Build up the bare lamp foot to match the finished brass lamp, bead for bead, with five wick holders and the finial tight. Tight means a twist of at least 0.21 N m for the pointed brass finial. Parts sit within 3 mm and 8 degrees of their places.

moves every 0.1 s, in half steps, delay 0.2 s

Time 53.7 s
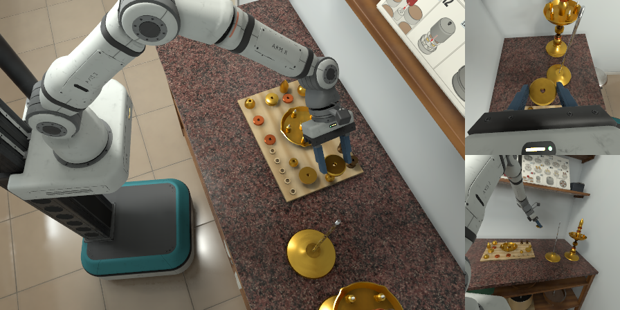C564 R559694335526574438408500462057e464605371

R473432420500508500500
R474440425499508501500
R478450433499508501500
R484466447499508499500
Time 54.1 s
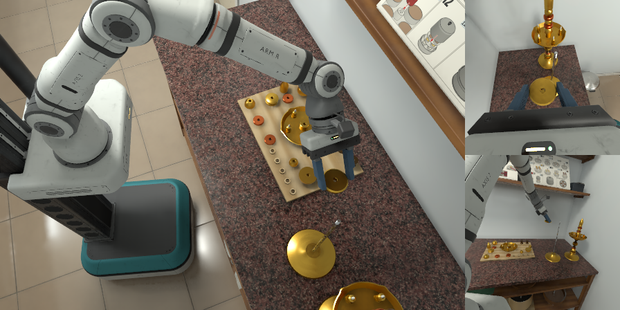C564 R553679319522575437406500467057e457598364

R489482462499506499500
R493498478
R497504489500502500500
R497504497
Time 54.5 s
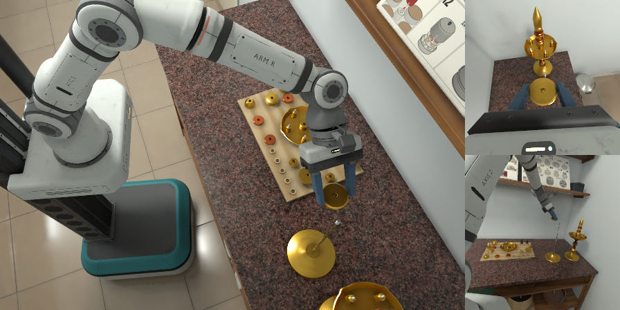C564 R550674308519574436404500471057e454596360

R497502500
hold
hold
R500498500
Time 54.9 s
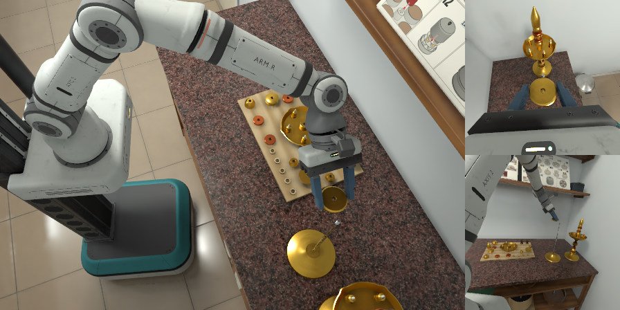C564 R550675308519574436404500472057e454597359

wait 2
R501498493
R504498484
R506498470
R508498461
R510498460
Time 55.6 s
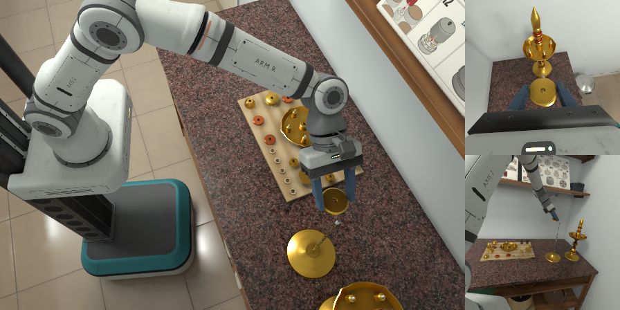C564 R550675306519574436404500472057e454597358

R507500466
R503504479
R501506490
R500508500
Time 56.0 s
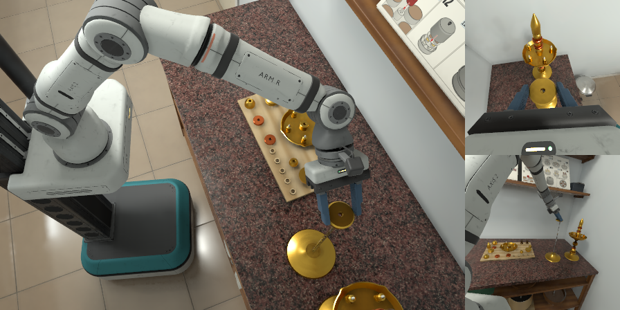C564 R552675298519575436404500472057e456599355

R500510500
R499508501
R499504501
hold
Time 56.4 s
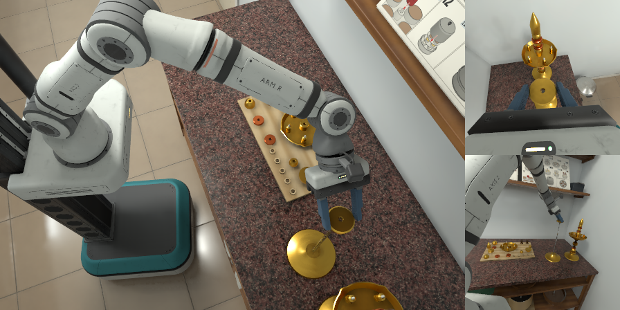C564 R552677297519574436404500472057e457600354

R500500500
hold
hold
R499512501
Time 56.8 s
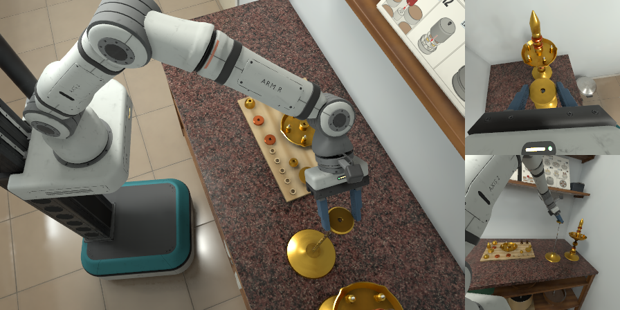C564 R552678297519574436404500472057e457600354

R499528501
R500556500
R500578500
R497594500
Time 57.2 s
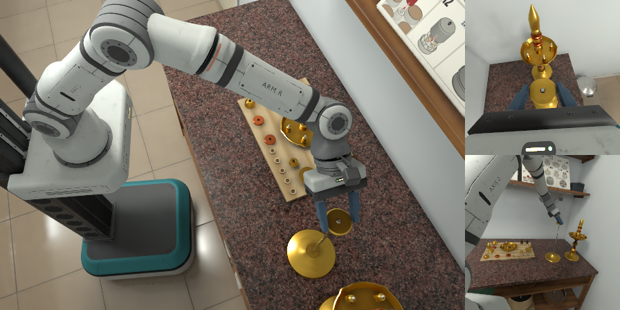C564 R552682297519574436404500472057e458601354

R499600501
R499600501
R499600501
R499600501
